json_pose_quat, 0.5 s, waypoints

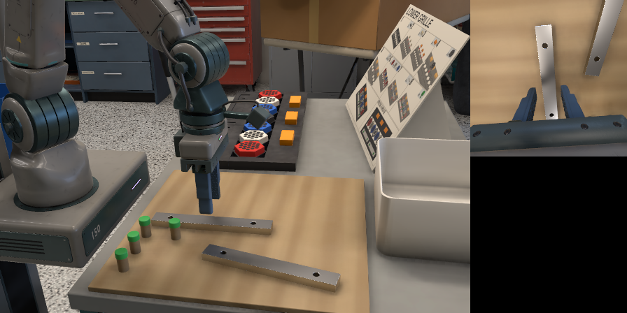R 419 -124 891, 0 0 -100, 0 -100 0, 38. Camera 624 -800 1276, -21 89 -41, 98 21 -5
{"arm": {"position": [0.419, -0.124, 0.891], "rotation": [0.000, -1.000, -0.001, -0.001], "gripper": 0.038}}

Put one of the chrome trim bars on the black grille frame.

{"arm": {"position": [0.419, -0.124, 0.855]}}
